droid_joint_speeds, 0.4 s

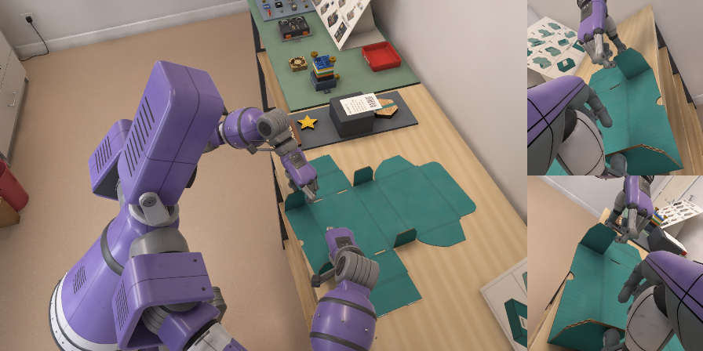R joints 89 62 -57 116 100 -58 -30, 458 -123 921, 5 17 -98, 26 95 17, 22, tips 17 21 106, 16 73 108, 6 43 74, -10 40 66. L joints 72 41 -33 117 83 -77 -21, 459 72 921, 4 -17 -98, -25 95 -17, 22, tips 16 -21 107, 16 -73 108, 6 -44 74, -10 -40 66. Torso joints 364. Base. Camera 200 -595 1898, 15 62 -77, 93 -34 -10

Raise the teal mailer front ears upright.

[-0.08, -0.17, -0.10, -0.01, -0.25, 0.11, 0.12, 0.77, 0.000, 0.000, 0.000, 0.000, 0.000, 0.000, 0.000, 0.000, 0.000, 0.000, 0.000, 0.000, -0.07, -0.14, -0.15, -0.04, -0.22, 0.10, 0.02, 0.77, 0.000, 0.000, 0.000, 0.000, 0.000, 0.000, 0.000, 0.000, 0.000, 0.000, 0.000, 0.000, 0.000, 0.000, 0.000, 0.000]
